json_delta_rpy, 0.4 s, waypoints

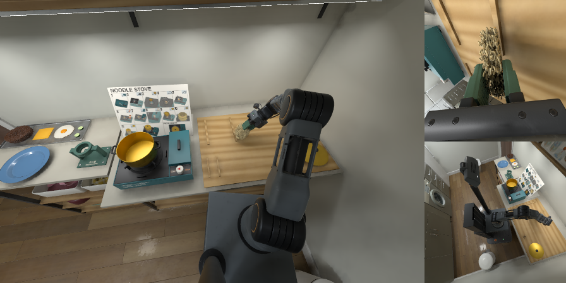R 545 13 99, -12 60 -79, 17 -77 -61, 23. Base. Camera 12 171 715, 57 4 -82, 7 -100 0

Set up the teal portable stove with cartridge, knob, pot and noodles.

{"arm": {"position": {"x": -49.1, "y": 115.2, "z": 69.5}, "rotation": {"roll": 0.0, "pitch": -0.2, "yaw": -2.3}, "grip": 0.23}}
